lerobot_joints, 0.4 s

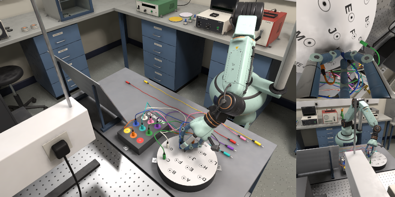R joints -22 26 98 -59 44 115, 572 84 74, 46 -41 -78, 48 -63 62, 13, tips 0 -23 147, 8 0 142, -13 2 144. Torso joints 232. Base. Camera 1043 399 766, -53 -57 -63, -70 71 -4
{"j1.pos": -21.8, "j2.pos": 26.2, "j3.pos": 97.8, "j4.pos": -59.5, "j5.pos": 44.4, "j6.pos": 114.6, "grip.pos": 9, "thumb_x.pos": 0.0, "thumb_y.pos": -22.9, "thumb_z.pos": 146.7, "index_x.pos": 7.9, "index_y.pos": 0.0, "index_z.pos": 142.5, "middle_x.pos": -12.6, "middle_y.pos": 1.5, "middle_z.pos": 143.8, "t1.pos": 231.6, "forward.pos": 0.0, "left.pos": 0.0, "turn_left.pos": 0.0}

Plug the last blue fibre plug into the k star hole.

{"j1.pos": -21.7, "j2.pos": 26.6, "j3.pos": 97.8, "j4.pos": -59.7, "j5.pos": 44.2, "j6.pos": 115.0, "grip.pos": 0, "thumb_x.pos": 0.0, "thumb_y.pos": -22.9, "thumb_z.pos": 146.7, "index_x.pos": 15.0, "index_y.pos": 4.3, "index_z.pos": 141.5, "middle_x.pos": -19.4, "middle_y.pos": 5.8, "middle_z.pos": 142.7, "t1.pos": 231.5, "forward.pos": 0.1, "left.pos": 0.0, "turn_left.pos": 0.0}
